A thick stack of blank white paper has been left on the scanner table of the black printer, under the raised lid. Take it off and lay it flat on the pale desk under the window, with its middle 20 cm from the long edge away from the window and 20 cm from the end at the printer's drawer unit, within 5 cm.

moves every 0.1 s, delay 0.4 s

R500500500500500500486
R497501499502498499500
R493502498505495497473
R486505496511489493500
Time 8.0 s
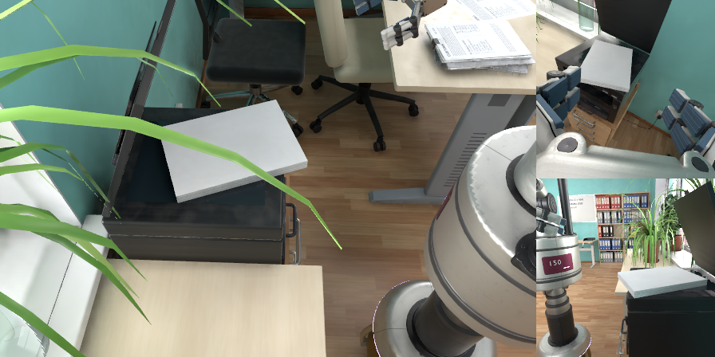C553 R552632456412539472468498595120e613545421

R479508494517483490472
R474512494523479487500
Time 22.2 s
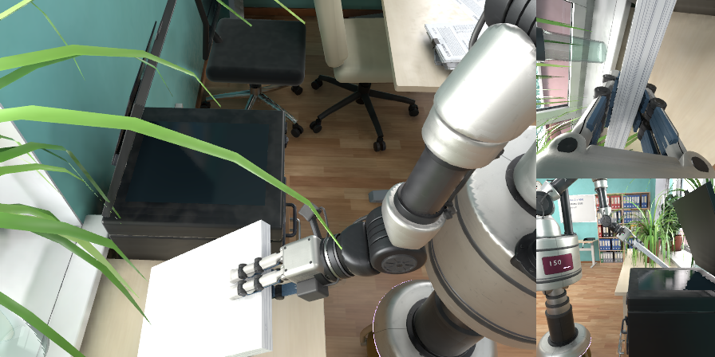C553 R489671318421562501562579501025e554553323

R506511501498499500500
R507509502498499498512
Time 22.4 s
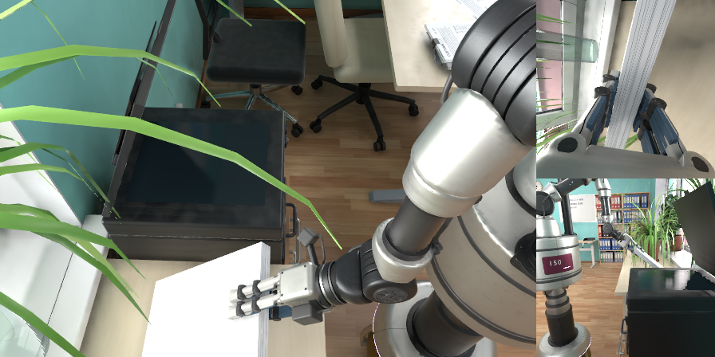C553 R489682315422562502562578499025e551561320

R508508502498498497500
R511510502496497495512
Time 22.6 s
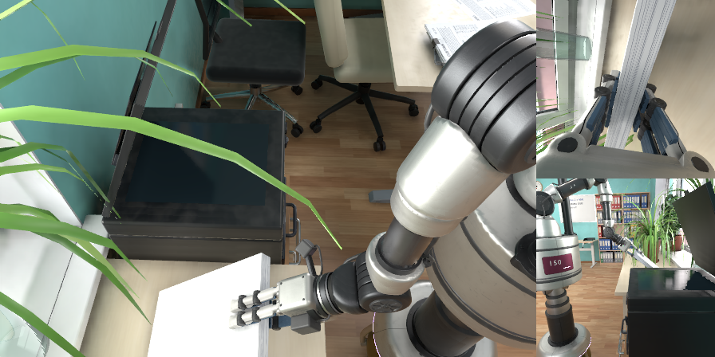C553 R489685315422562502562579498027e549564319

R515515502493493493500
R520520502490490491515
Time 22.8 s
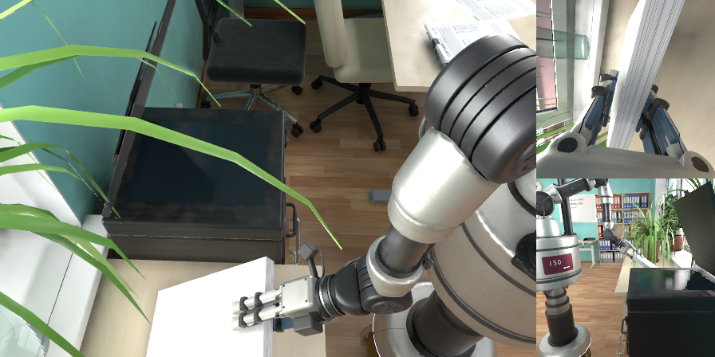C553 R491687315422563500563578498040e548565319

R523526503488489490500
R525530503488489489506
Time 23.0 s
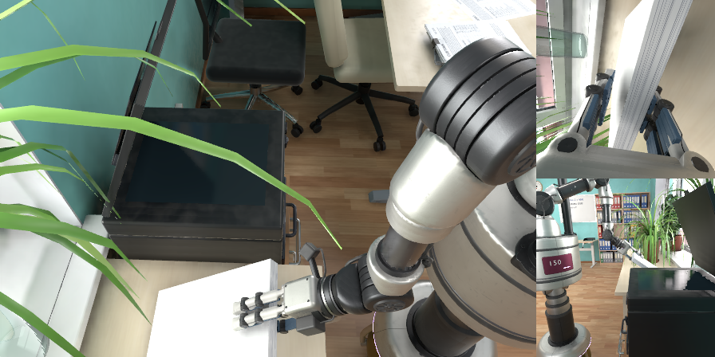C553 R492689315424565498565576498045e547566320

R524532502491492491500
R521532501494495494504
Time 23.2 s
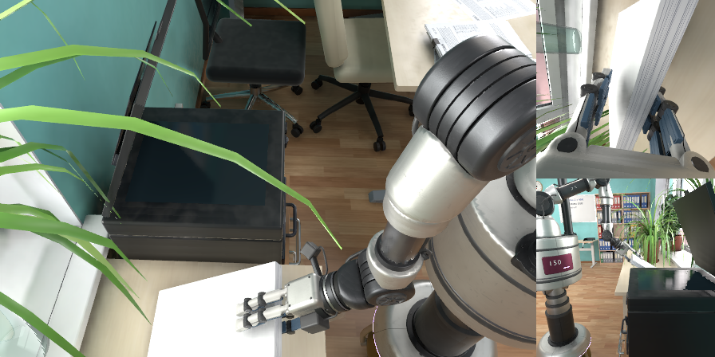C553 R495692315427567491568574498054e545567324

R516531499
R512528500499499497500
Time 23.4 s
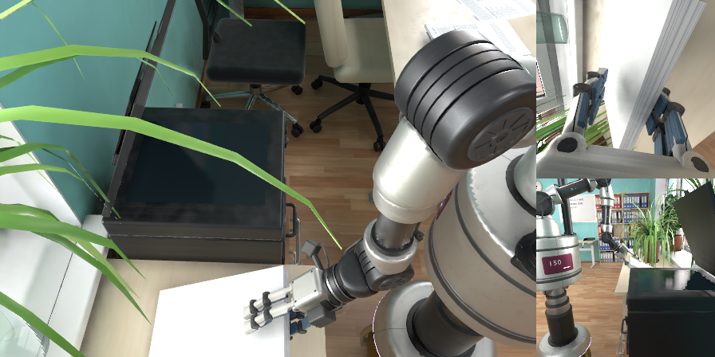C553 R499697316432571480572569497062e541571329

R511523500500500495500
R511516500500500493500
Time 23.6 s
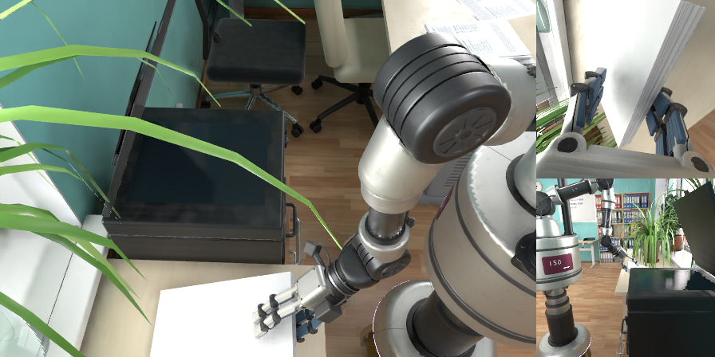C553 R504704316437573473576565497065e538577332

R515509500499500491500
R518503500499500490500
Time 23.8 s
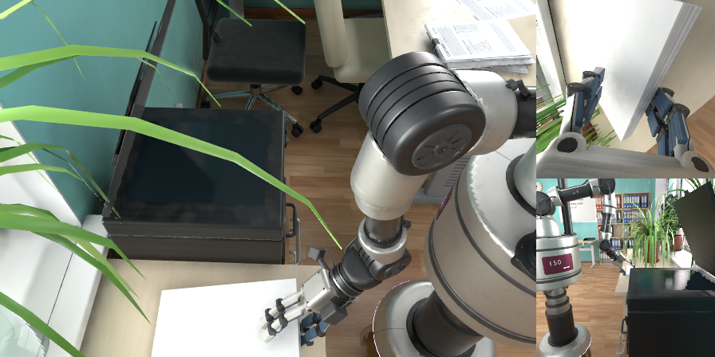C553 R508712316439574471577563497069e536583331

R518500500499500491503
R513501500500500494500
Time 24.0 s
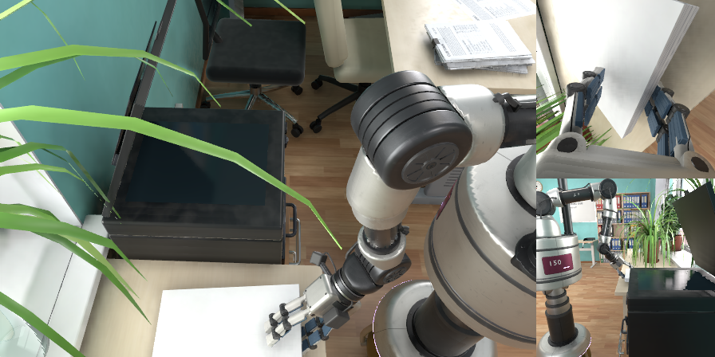C553 R509715316441575471579561497068e536586331

R507501500
hold
